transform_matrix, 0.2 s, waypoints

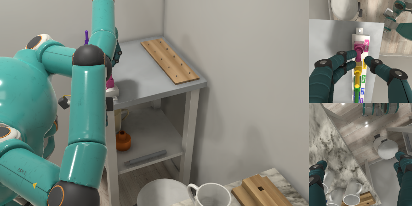R 331 -184 191, 0 0 -100, 0 100 0, 126, tips 0 -75 146, 12 74 147, -12 74 147. L 303 287 138, 0 -1 -100, -91 -41 1, 14, tips 0 16 145, 12 -15 147, -12 -16 146. Base. Camera 467 -889 847, 1 80 -60, 100 0 2
right matrix: -1.000 -0.001 0.002 0.331 -0.001 1.000 0.001 -0.184 -0.002 0.001 -1.000 0.191; gripper: 0.126; thumb: 0.000 -0.075 0.146; index: 0.012 0.074 0.147; middle: -0.012 0.074 0.147
left matrix: 0.411 -0.912 -0.002 0.303 -0.912 -0.411 -0.008 0.287 0.006 0.005 -1.000 0.138; gripper: 0.014; thumb: 0.000 0.016 0.145; index: 0.012 -0.015 0.147; middle: -0.012 -0.016 0.146
base: 0.000 0.000 0.000

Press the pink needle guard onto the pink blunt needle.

left matrix: 0.411 -0.912 -0.003 0.308 -0.912 -0.411 -0.008 0.289 0.006 0.006 -1.000 0.150; index: 0.012 -0.016 0.147
